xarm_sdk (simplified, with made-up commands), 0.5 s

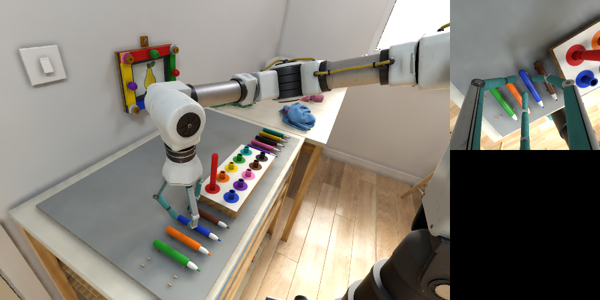R 484 71 48, 0 -7 -100, -86 -50 3, 39, tips 0 -26 200, 22 12 200, -22 13 199. Base. Camera 234 390 529, 37 -75 -56, -86 -50 9
arm.set_servo_cartesian([483.6, 70.7, 48.0, 178.2, -3.5, -59.7])
arm.set_gripper_position(188)
arm.move_thumb(0.0, -26.0, 199.7)
arm.move_index(22.2, 12.4, 199.6)
arm.move_middle(-22.3, 13.0, 199.3)
base.move(0.0, 0.0, 0.0)

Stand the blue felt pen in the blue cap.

arm.set_servo_cartesian([483.7, 70.7, 40.2, 178.3, -3.5, -59.7])
arm.move_thumb(0.0, -25.5, 199.9)
arm.move_index(22.4, 12.0, 199.6)
arm.move_middle(-22.4, 13.1, 199.2)
